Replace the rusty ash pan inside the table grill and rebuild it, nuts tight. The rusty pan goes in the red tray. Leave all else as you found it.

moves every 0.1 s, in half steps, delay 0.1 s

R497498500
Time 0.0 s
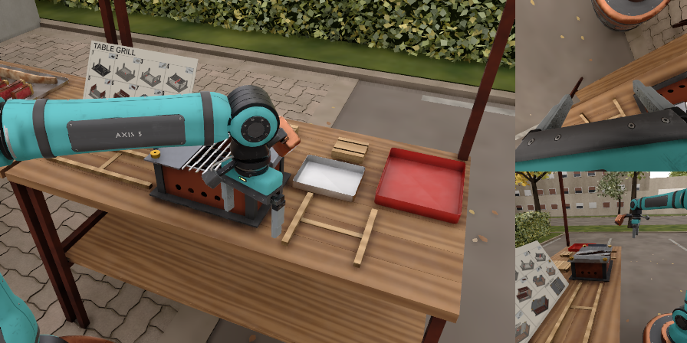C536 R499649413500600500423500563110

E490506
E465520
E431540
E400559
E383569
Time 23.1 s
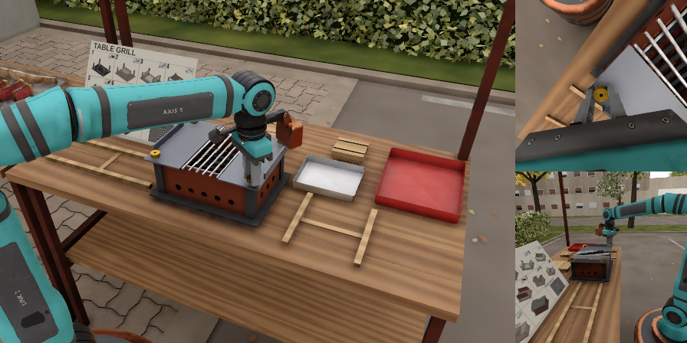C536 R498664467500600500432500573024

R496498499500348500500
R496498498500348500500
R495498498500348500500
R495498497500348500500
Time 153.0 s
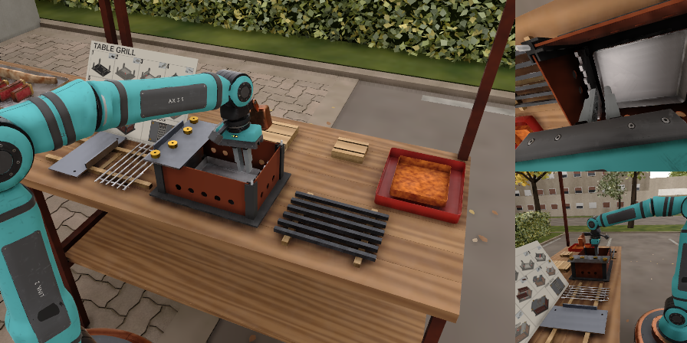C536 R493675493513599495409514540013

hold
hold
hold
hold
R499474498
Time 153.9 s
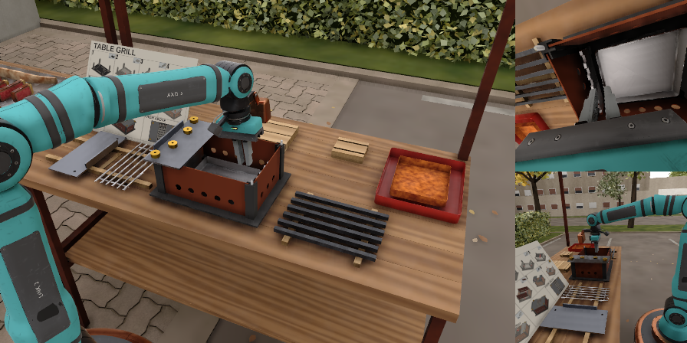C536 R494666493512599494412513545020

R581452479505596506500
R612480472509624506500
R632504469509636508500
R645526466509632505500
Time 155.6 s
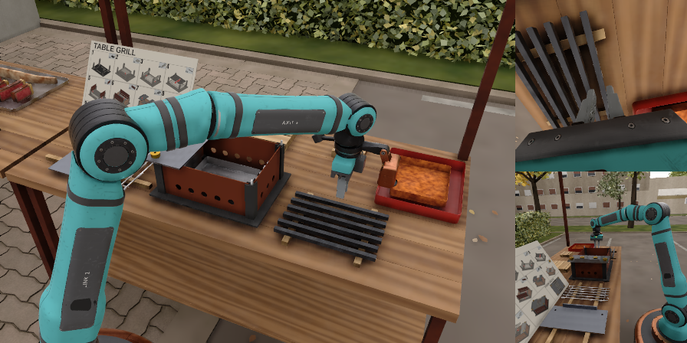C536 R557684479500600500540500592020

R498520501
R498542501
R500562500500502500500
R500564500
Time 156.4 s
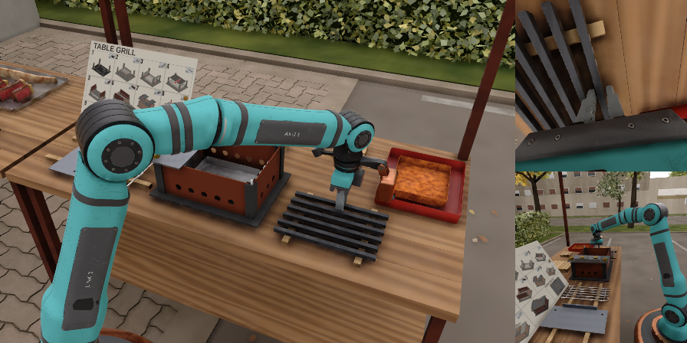C536 R557695479500600500541500591020

hold
R497498499499500498480
hold
hold
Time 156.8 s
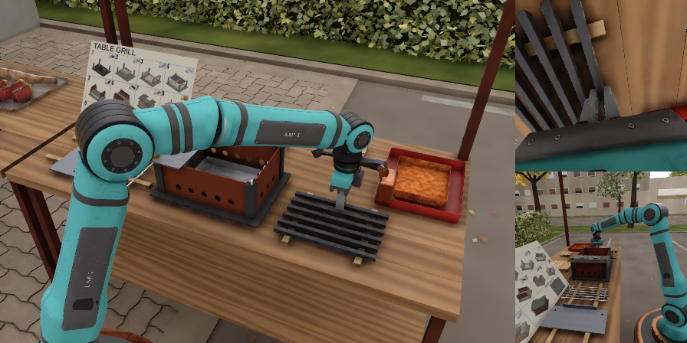C536 R557695479500600500541500591012

hold
R498484501
R498464501
R498442501
R497428499
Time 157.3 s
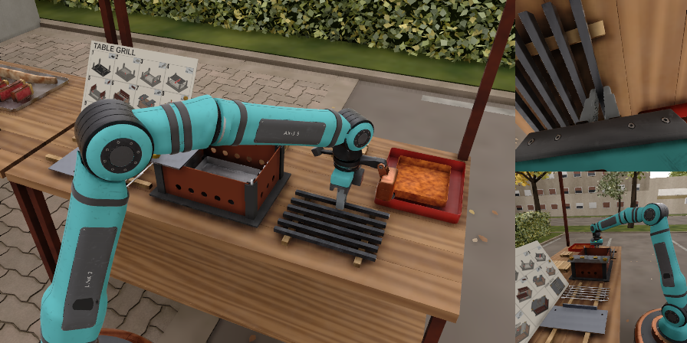C536 R557692479500600500541500591012

R497434499
R497454499
hold
hold
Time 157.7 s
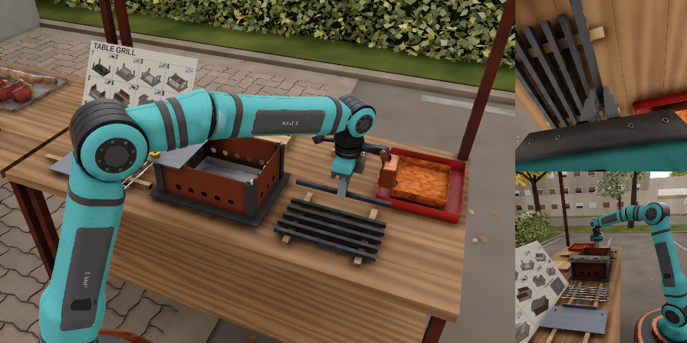C536 R557684479501600500541500591012

hold
hold
R497472499
R496444500
R485400507
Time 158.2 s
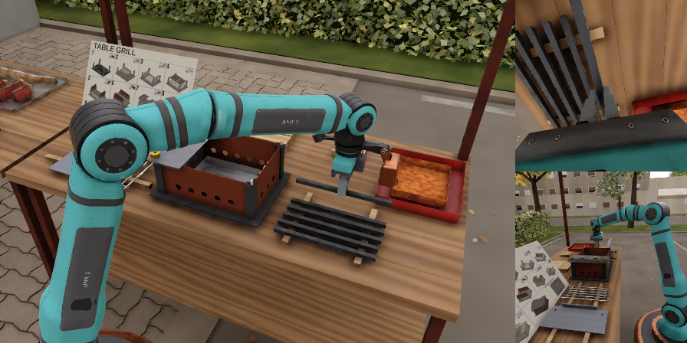C536 R557681479501600500541500591012

R471372517
R442372537
R413392554500498500500
R383430572
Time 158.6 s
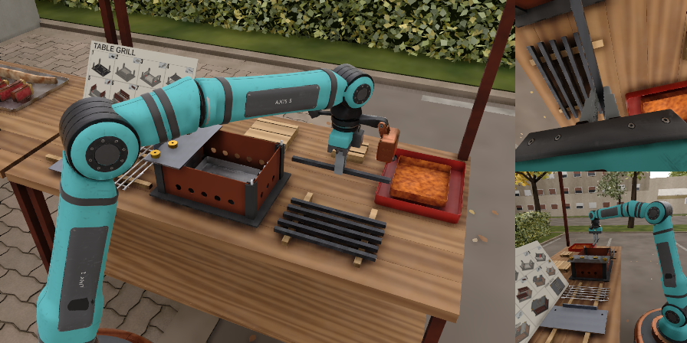C536 R550663483501600500541500591012

R364460582
R355480588
R353492588500500500500
R355504583497500493500
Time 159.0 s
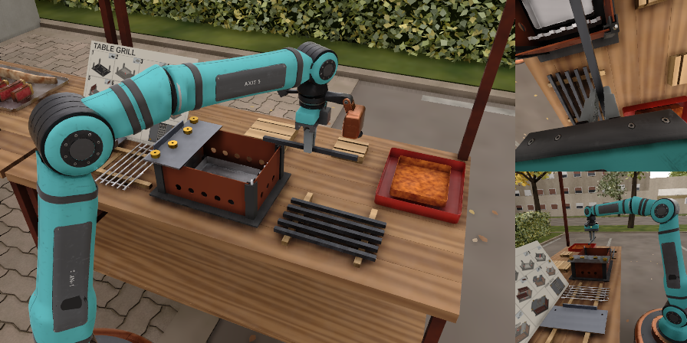C536 R529658497501600499540500592012

R361512576492500482500
R368524567487500471500
R373528560487500464500
R379532553488500468500
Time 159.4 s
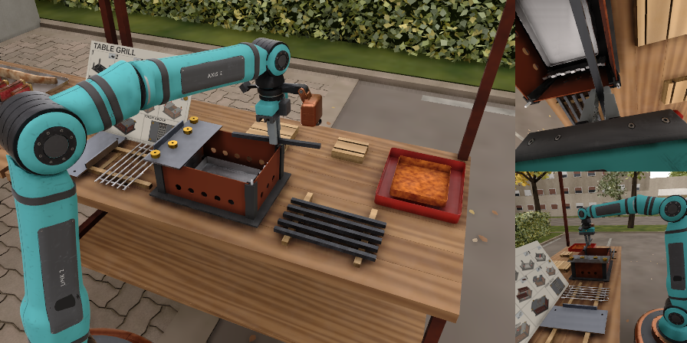C536 R508662508514599493540501592012

R384534549492500477500
R389534545
R397534543
R417536535504500509500
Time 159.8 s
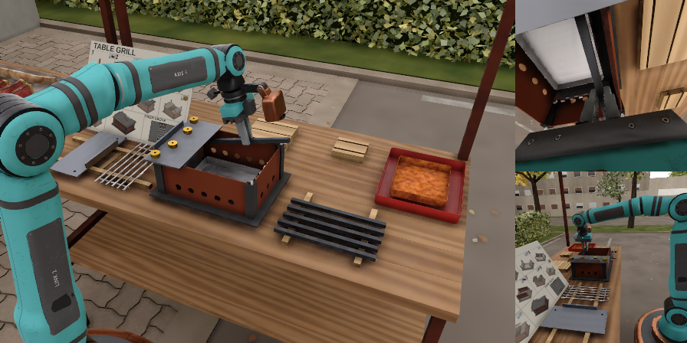C536 R491668516524597490540500591012

R441542524510500522500
R466552513516500537500
R485560505519500544500
R494558501515500535500
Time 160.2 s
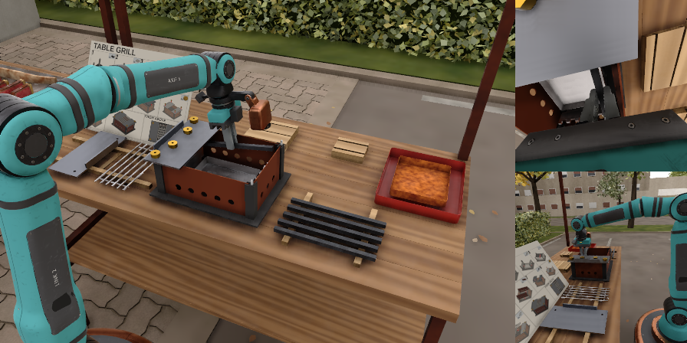C536 R483676519509599496540500591012

R499548498
R501530497
hold
hold
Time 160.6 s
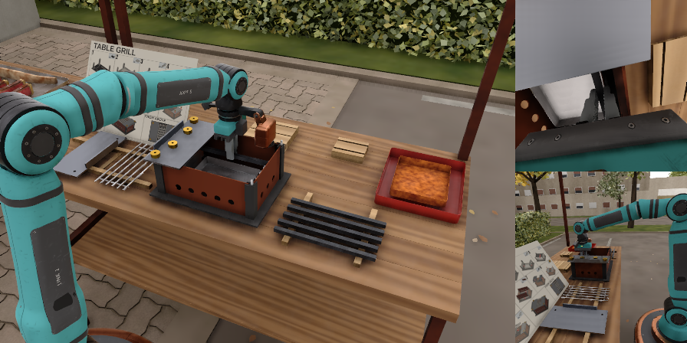C536 R483682519500600500540500591012

hold
hold
R499500498500500500510
R499500498500500500506
hold
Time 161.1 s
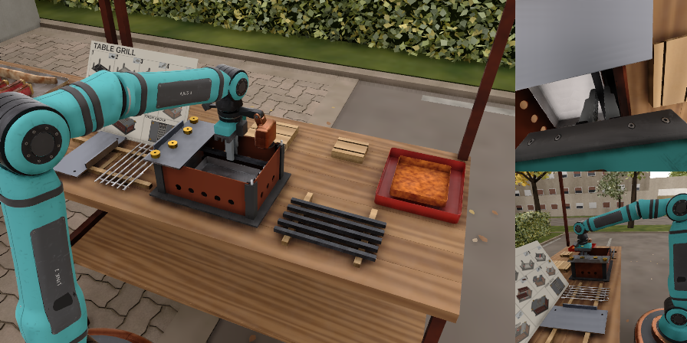C536 R483682519500600500540500591020

hold
R499484498
R499460498
R505426496
R513392490
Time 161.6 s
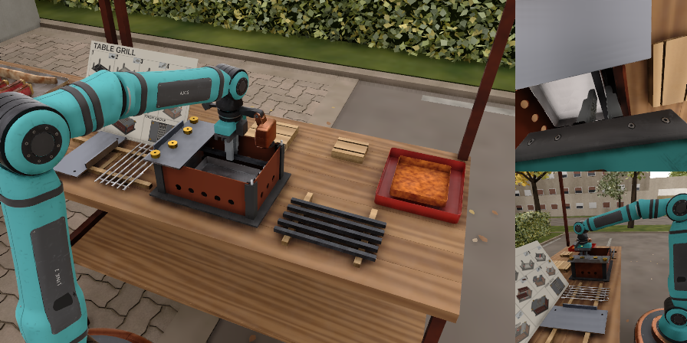C536 R483680519500600500540500591018

R536384473500500500503
R569398452
R600430430
R626460414
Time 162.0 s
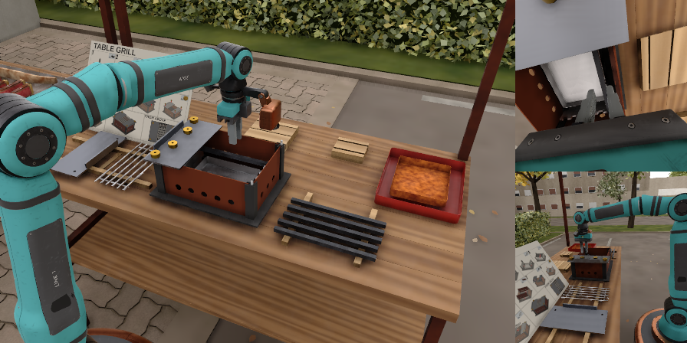C536 R489663515500600500540500592021

R639486404
R646500400
R645518399
R644534401
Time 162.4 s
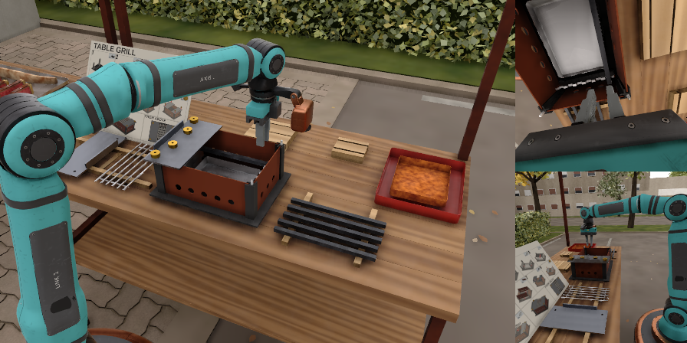C536 R511661501500600500540500592021

R639554404
R634572406
R631582410
R627588411
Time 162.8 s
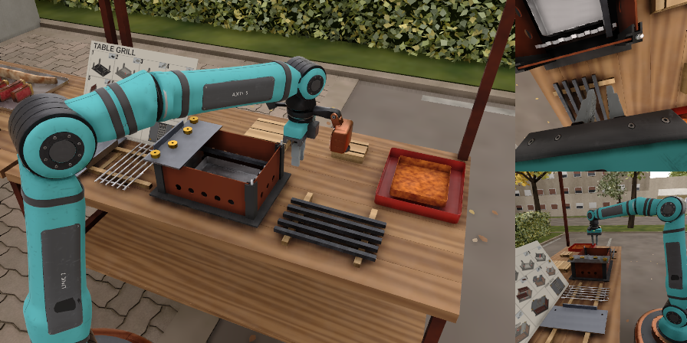C536 R533669486500600500540500592021

R616582421
R595570432
R565548454
R534526474
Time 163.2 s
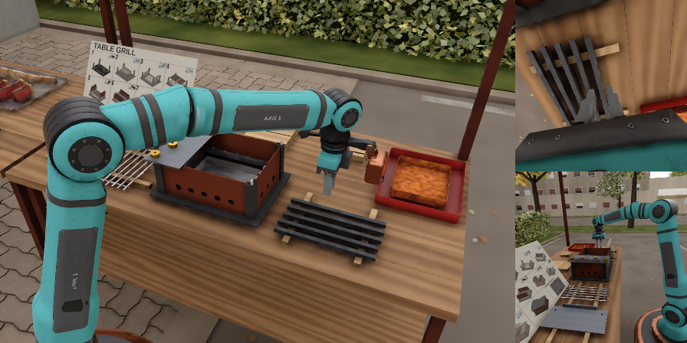C536 R551681474499600500540500591021

hold
hold
hold
hold
